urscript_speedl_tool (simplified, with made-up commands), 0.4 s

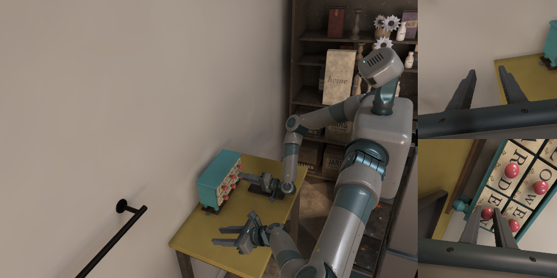R 60 1115 1346, -88 0 48, -16 -94 -29, 25. L -67 969 823, -79 43 44, 49 0 87, 48. Base. Camera 1199, -6 53 84, 99 11 0

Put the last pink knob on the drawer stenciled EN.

right: speedl(in_tool([-0.001, 0.003, 0.001, 0.03, 0.03, 1.65]), a=5)
right: rq_move(222)
left: speedl(in_tool([0.000, 0.000, 0.000, 0.00, 0.00, 0.00]), a=5)
left: rq_move(159)
set_base([0.000, 0.000, 0.000])
